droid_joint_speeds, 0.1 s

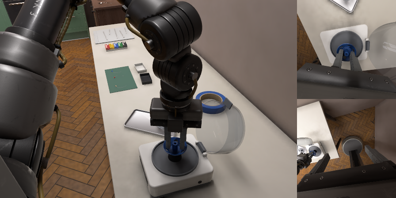R joints 157 -14 -133 79 -30 74 -161, 455 50 384, 0 0 -100, 0 -100 0, 110. L joints -29 131 18 136 -53 12 45, 365 399 109, 0 0 -100, 93 -38 0, 22. Torso joints 669. Camera 221 25 526, 18 80 -58, 97 -25 -5

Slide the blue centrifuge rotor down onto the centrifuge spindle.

[0.00, 0.00, 0.00, 0.00, 0.00, 0.00, 0.00, 0.00, 0.27, 0.04, 0.01, -0.02, -0.09, 0.28, -0.02, 0.80, 0.000]
